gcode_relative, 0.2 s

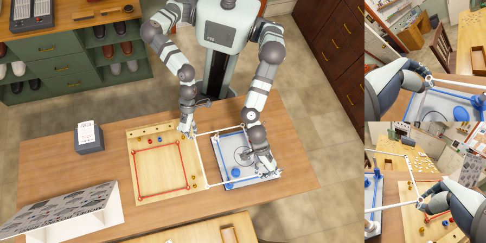R 606 56 171, 8 43 -90, 98 -18 0, 6, tips 13 27 104, 13 53 105, 6 37 53, -8 36 47. L 661 365 169, 33 -6 -94, -18 -98 -1, 12, tips 13 -27 104, 20 -52 106, 5 -52 105, -8 -36 47. Base. Camera 954 157 1137, -37 -16 -92, -37 93 -1

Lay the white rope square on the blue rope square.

T1 G91 G1 X0.1 Y0.9 Z-0.1 A0.0 B0.0 C0.0 S0.0
T2 G91 G1 X0.0 Y0.9 Z-0.4 A0.0 B0.0 C0.0 S0.0
M100 (base) -29.3 42.7 0.0
